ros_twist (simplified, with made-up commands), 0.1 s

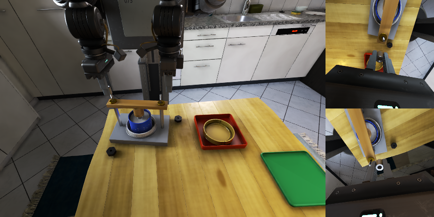R 445 -111 1036, 1 0 -100, 100 -8 1, 18. L 423 106 1031, 0 0 -100, -100 7 0, 18. Base. Camera 871 103 1324, -75 -4 -66, -3 100 -3

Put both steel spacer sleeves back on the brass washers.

right_twist: {linear: {x: -0.097, y: -0.024, z: -0.054}, angular: {x: 0.00, y: 0.00, z: 0.00}}
right_gripper: {position: 0.012}
left_twist: {linear: {x: -0.011, y: -0.075, z: -0.055}, angular: {x: 0.00, y: 0.00, z: 0.00}}
left_gripper: {position: 0.012}
cmd_vel: {linear: {x: 0.000, y: 0.000}, angular: {z: 0.00}}
